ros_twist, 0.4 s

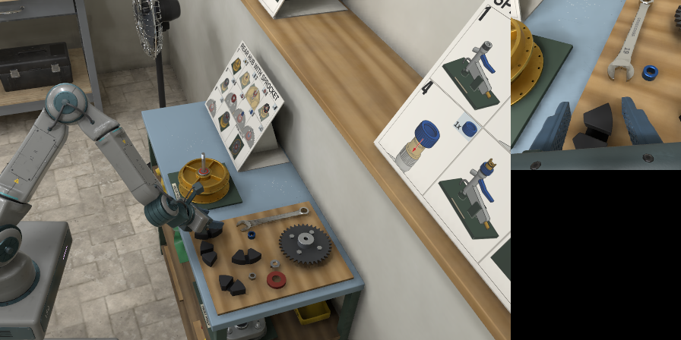R 593 200 902, 56 50 -66, 67 -74 1, 56. Base. Camera 639 -905 2067, 5 75 -66, 100 -3 4

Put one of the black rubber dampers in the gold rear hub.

twist: {linear: {x: 0.011, y: 0.007, z: -0.065}, angular: {x: 0.00, y: 0.00, z: 0.02}}
gripper: {position: 0.056}
cmd_vel: {linear: {x: 0.000, y: 0.000}, angular: {z: 0.000}}
